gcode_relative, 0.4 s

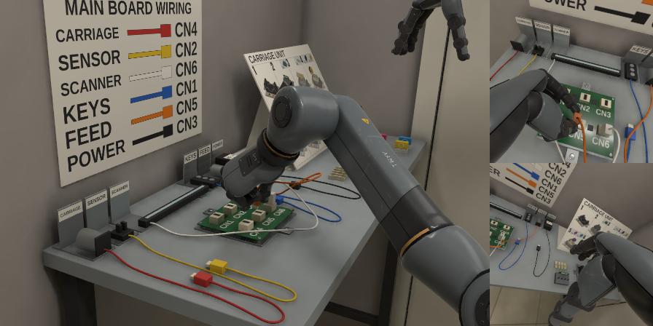R 505 12 310, 0 0 -100, 100 0 0, 96, tips 17 -13 122, 29 106 124, 6 107 125, -18 107 121. L 635 299 64, 31 -56 -77, -57 -76 32, 1, tips 9 -32 123, 24 -54 124, 6 -45 63, -14 -43 56. Base. Camera 49 827 378, 72 -62 -31, -65 -76 3

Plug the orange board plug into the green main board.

T2 G91 G1 X2.7 Y-7.5 Z-5.8 A-0.1 B1.5 C2.1 S0.0
